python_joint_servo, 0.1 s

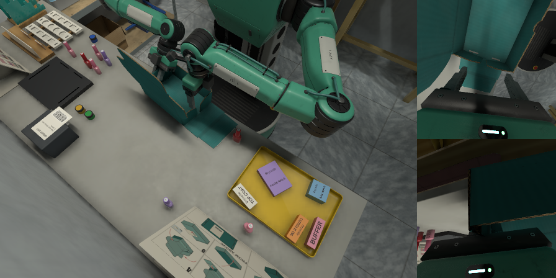R joints 75 37 -88 132 -141 95 -87, 509 -108 26, 61 -1 -79, 2 100 1, 16. L joints 89 38 -80 117 94 -99 -4, 488 126 113, 1 0 -100, -99 -12 -1, 84. Torso joints 463. Base. Camera 832 481 752, -33 -31 -89, -67 74 -1
right.servo_j([1.311, 0.652, -1.537, 2.308, -2.470, 1.659, -1.517])
right.gripper.move(0.016)
left.servo_j([1.559, 0.666, -1.393, 2.043, 1.633, -1.722, -0.071])
left.gripper.move(0.084)
torso.move(0.463)
base.move(0.000, 0.000, 0.000)

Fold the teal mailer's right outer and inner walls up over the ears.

right.servo_j([1.292, 0.645, -1.574, 2.307, -2.553, 1.663, -1.494])
right.gripper.move(0.007)
left.servo_j([1.566, 0.686, -1.388, 2.044, 1.642, -1.730, 0.209])
left.gripper.move(0.087)
torso.move(0.462)
